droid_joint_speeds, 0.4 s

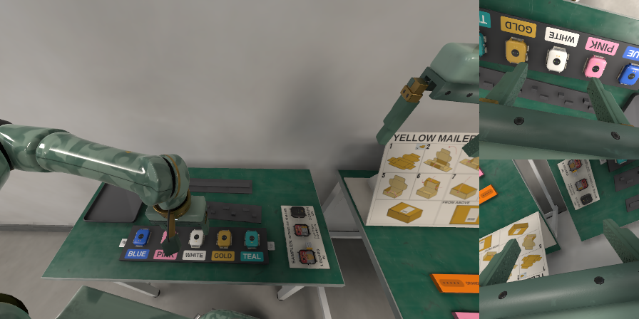R joints 129 48 -95 111 -107 124 -159, 410 -212 399, 0 0 -100, 0 100 0, 110. L joints 84 52 -99 141 102 -102 133, 297 184 129, 0 0 -100, -19 98 0, 80. Torso joints 329. Base. Camera 147 17 584, 66 15 -74, 22 -98 0

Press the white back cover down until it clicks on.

[0.00, 0.00, 0.00, 0.00, 0.00, 0.00, 0.00, 0.00, 0.15, 0.01, 0.04, 0.09, 0.20, -0.05, 0.08, 0.00, 0.000, 0.000, 0.000, 0.000]
